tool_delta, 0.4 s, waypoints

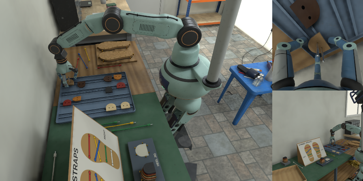R -427 772 896, 0 100 -1, -81 -1 -58, 67, tips 0 -41 147, 36 21 147, -36 21 147. Base. Camera 797, 0 69 73, 100 0 0

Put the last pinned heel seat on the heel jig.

R500500500500499502490t500505500i495497500m504497500 B500500500
